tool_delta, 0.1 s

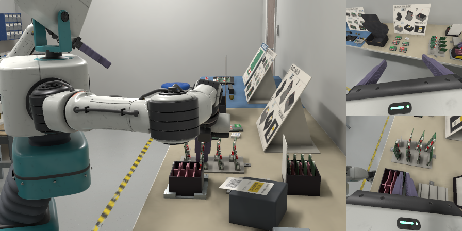R 73 393 1173, -2 82 58, 100 7 -6, 10. L -253 158 1570, 76 61 20, 25 0 -97, 128. Base. Camera 474, -1 22 97, 100 2 0

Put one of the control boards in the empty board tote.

R500500500500500500502 L500500500 B500500500
